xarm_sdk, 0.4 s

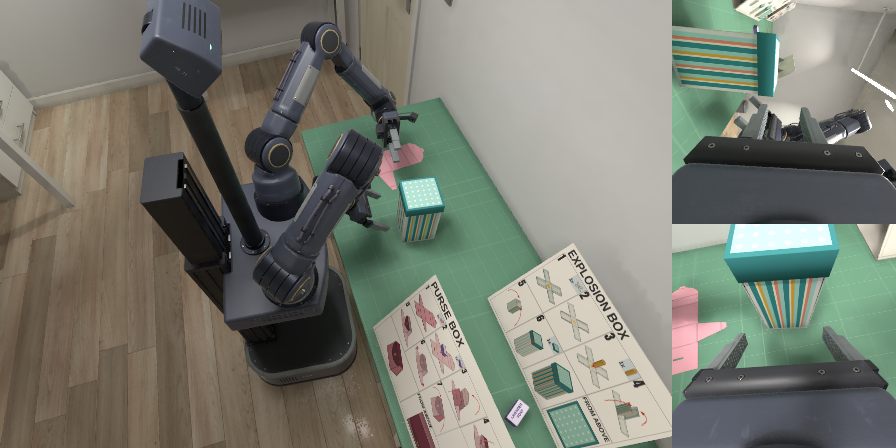R 359 30 121, 73 -1 -68, -1 -100 0, 110. L 438 168 216, -5 -100 -2, 0 -2 100, 46. Base. Camera 172 -635 1154, 4 53 -85, 98 -17 -6
right.set_servo_cartesian([358.9, 30.0, 121.2, -179.9, -46.8, -0.6])
right.set_gripper_position(850)
left.set_servo_cartesian([437.8, 168.4, 216.4, 90.9, 0.2, -2.8])
left.set_gripper_position(357)
base.move(0.0, 0.0, 0.0)

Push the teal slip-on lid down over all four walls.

finish()
